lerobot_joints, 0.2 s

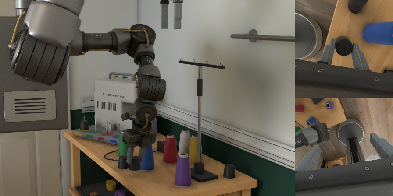R joints 158 -11 -135 83 -27 72 -160, 457 25 539, 0 0 -100, 0 -100 0, 110. L joints 94 15 -130 114 -71 -4 113, 400 242 65, -10 33 -94, 96 29 0, 36. Torso joints 788. Base. Camera 39 -1218 544, 26 95 -17, 96 -27 0
{"right_j1.pos": 158.0, "right_j2.pos": -10.9, "right_j3.pos": -135.0, "right_j4.pos": 83.1, "right_j5.pos": -27.0, "right_j6.pos": 72.0, "right_j7.pos": -160.4, "right_grip.pos": 100, "left_j1.pos": 93.7, "left_j2.pos": 14.7, "left_j3.pos": -129.7, "left_j4.pos": 113.8, "left_j5.pos": -71.0, "left_j6.pos": -3.7, "left_j7.pos": 113.5, "left_grip.pos": 33, "t1.pos": 788.3, "forward.pos": 0.0, "left.pos": 0.0, "turn_left.pos": 0.0}

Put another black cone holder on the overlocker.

{"right_j1.pos": 157.9, "right_j2.pos": -11.0, "right_j3.pos": -134.9, "right_j4.pos": 83.2, "right_j5.pos": -27.1, "right_j6.pos": 71.7, "right_j7.pos": -160.2, "right_grip.pos": 100, "left_j1.pos": 98.1, "left_j2.pos": 22.1, "left_j3.pos": -130.8, "left_j4.pos": 121.2, "left_j5.pos": -71.7, "left_j6.pos": -4.2, "left_j7.pos": 113.6, "left_grip.pos": 29, "t1.pos": 790.5, "forward.pos": 0.0, "left.pos": 0.0, "turn_left.pos": 0.0}
